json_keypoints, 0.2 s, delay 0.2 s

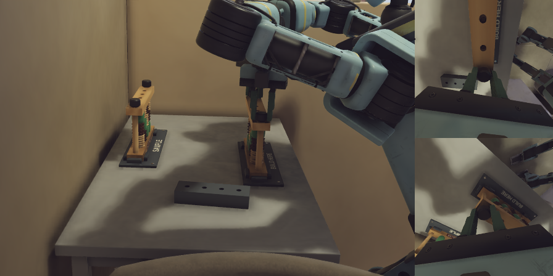R 511 -63 174, 0 0 -100, -98 18 0, 28. L 385 146 174, 0 0 -100, -95 -31 0, 28. Base. Camera -129 1238 504, 50 -81 -31, -85 -53 3
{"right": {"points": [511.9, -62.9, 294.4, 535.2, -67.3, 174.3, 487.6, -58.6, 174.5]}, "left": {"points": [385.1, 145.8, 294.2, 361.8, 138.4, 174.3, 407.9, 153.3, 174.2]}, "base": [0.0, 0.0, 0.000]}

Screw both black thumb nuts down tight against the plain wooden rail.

{"right": {"points": [511.1, -62.9, 294.3, 520.4, -78.8, 174.3, 502.8, -46.4, 174.3]}, "left": {"points": [384.8, 145.2, 294.1, 369.4, 155.2, 174.1, 400.3, 135.3, 174.1]}, "base": [-0.1, 0.1, 0.000]}
